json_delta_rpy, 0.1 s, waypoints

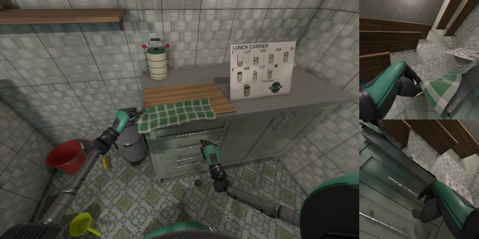R 473 -224 781, 85 1 -53, 53 0 85, 17, tips 15 25 124, 15 69 125, 6 44 74, -10 40 66, -21 39 59. L 610 70 942, 63 -71 -33, -22 25 -94, 0, tips 15 -38 125, 17 -51 126, 7 -44 69, -10 -40 61, -21 -39 55. Base. Head -12 42. Camera 104 -17 1383, 69 -15 -71, -21 -98 1

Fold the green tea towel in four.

{"right": {"position": {"x": -0.4, "y": 0.3, "z": 0.8}, "grip": 0.18, "thumb": {"thumb_x": 0.3, "thumb_y": -0.4, "thumb_z": 0.1}, "index": {"index_x": -0.1, "index_y": -0.8, "index_z": 0.1}, "middle": {"middle_x": 0.0, "middle_y": -0.1, "middle_z": -0.2}, "ring": {"ring_x": -0.1, "ring_y": 0.1, "ring_z": -1.2}, "little": {"little_x": 0.4, "little_y": 0.0, "little_z": 0.0}}, "left": {"position": {"x": 0.3, "y": 1.0, "z": 0.3}, "rotation": {"roll": -0.2, "pitch": 0.8, "yaw": 0.1}, "thumb": {"thumb_x": 2.8, "thumb_y": -23.1, "thumb_z": -8.7}, "index": {"index_x": 3.9, "index_y": 19.6, "index_z": -8.5}, "middle": {"middle_x": 0.0, "middle_y": 0.0, "middle_z": -2.0}, "ring": {"ring_x": -0.1, "ring_y": 0.0, "ring_z": -1.6}, "little": {"little_x": 0.2, "little_y": -0.1, "little_z": -1.2}}, "base": {"forward": 0.0, "left": -0.2, "turn_left": 0.0}, "head": {"pan": 0.1, "tilt": -0.2}}
